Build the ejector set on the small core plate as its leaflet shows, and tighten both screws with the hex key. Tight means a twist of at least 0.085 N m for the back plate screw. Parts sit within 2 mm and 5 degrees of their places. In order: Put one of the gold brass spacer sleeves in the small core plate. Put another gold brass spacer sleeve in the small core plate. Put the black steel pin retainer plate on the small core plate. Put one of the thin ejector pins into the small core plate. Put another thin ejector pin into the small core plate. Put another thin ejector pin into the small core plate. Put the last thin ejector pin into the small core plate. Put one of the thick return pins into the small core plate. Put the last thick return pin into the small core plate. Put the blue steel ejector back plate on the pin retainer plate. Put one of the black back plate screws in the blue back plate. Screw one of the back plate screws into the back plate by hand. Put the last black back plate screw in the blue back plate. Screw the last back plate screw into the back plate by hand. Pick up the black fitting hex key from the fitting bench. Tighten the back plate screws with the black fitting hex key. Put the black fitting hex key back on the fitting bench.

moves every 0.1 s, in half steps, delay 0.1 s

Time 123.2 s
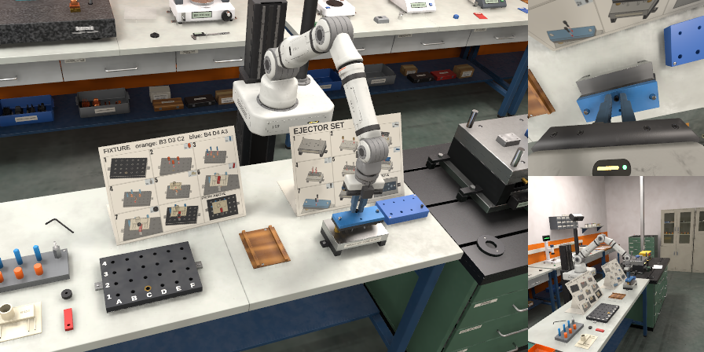C539 R596758540500600500599500517009e566645609

R497500501500504500500
R497500501500538500500
R497500501500580500497
R497500501500608500500
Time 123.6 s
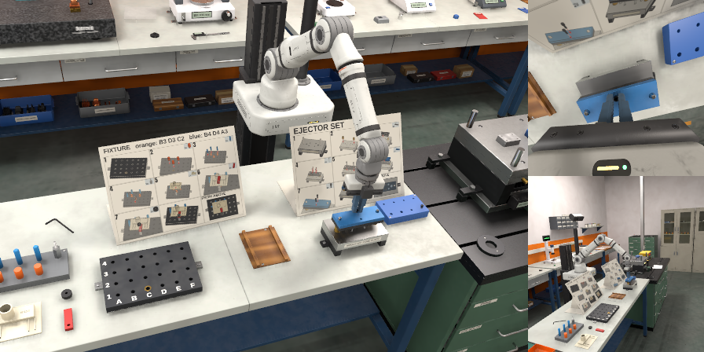C539 R596758540500600500600500500009e566645609

R497500501500616500500
R497500501500618500500
R497500501499618502500
R497500501499618502500
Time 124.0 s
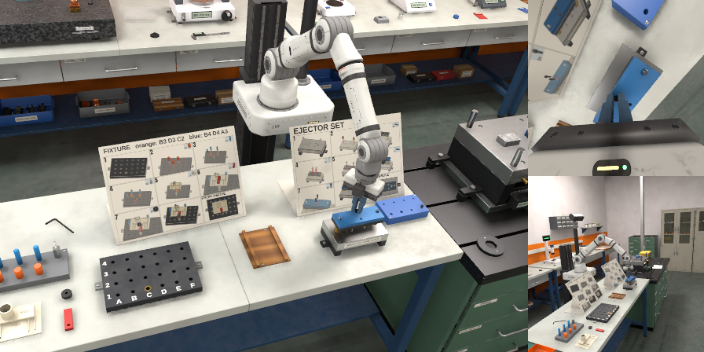C539 R596758540500600500569500428008e566645609

R497500501500616500500
R497500501500616500500
R497500501500616500500
R497498501500618500500
